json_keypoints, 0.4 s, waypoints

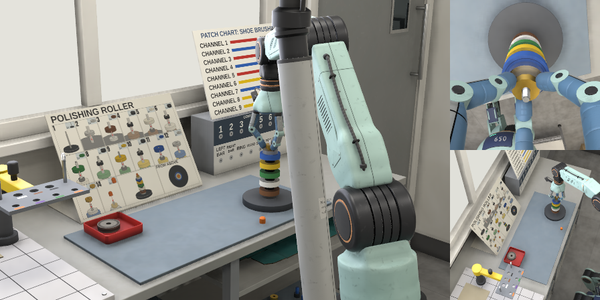R 490 -244 980, -1 0 -100, -69 -72 1, 22, tips 0 -18 146, 17 11 146, -17 8 146. Base. Camera -673 877 1457, 74 -61 -29, -64 -77 0
{"arm": {"points": [491.2, -244.2, 1100.2, 504.4, -228.6, 980.1, 475.2, -259.2, 980.3], "thumb": [0.0, -18.4, 146.3], "index": [16.7, 11.3, 146.2], "middle": [-17.0, 8.4, 146.1]}, "base": [0.0, 0.0, 0.000]}

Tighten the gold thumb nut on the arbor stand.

{"arm": {"points": [491.4, -244.1, 1100.0, 500.5, -235.2, 979.9, 479.3, -252.4, 980.1], "thumb": [0.0, -13.2, 144.3], "index": [8.0, 10.0, 142.3], "middle": [-10.1, 0.4, 142.1]}, "base": [0.1, -0.1, 0.000]}
